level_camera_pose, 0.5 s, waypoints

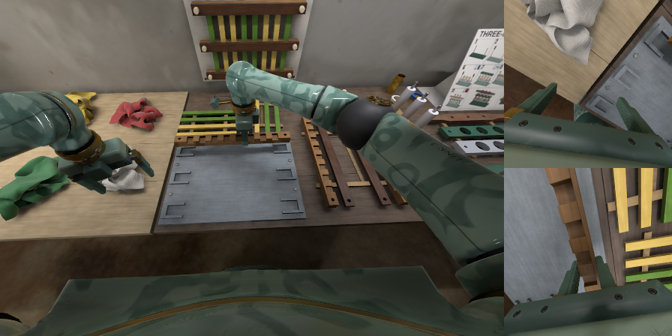R -25 442 408, 0 100 0, -5 0 100, 30. L -333 391 213, 0 100 0, 91 0 42, 110. Base. Camera 519, 0 84 54, 100 0 0
R494610352500600500495500600030 L417598303500600500591500542110 B500500500

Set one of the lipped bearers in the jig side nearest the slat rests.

R493613352499600498496502600020
